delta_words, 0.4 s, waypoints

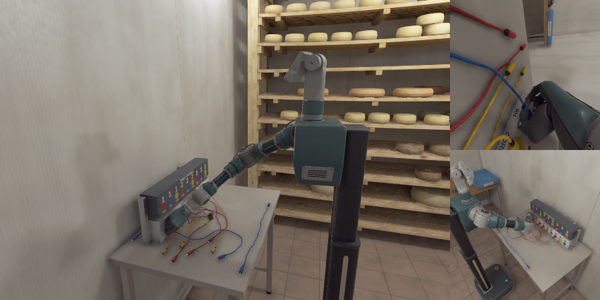R -282 698 1100, -67 71 22, -32 0 -95, 1, tips 18 35 106, 19 58 108, 7 45 63, -10 43 56, -22 42 51. Base. Camera 733, -1 27 96, 100 2 0

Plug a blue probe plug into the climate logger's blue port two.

R right 5 down 2 near 2 tipaway 0 open 3t500497500i500502500m500500501r500500500l500499501 B500500500
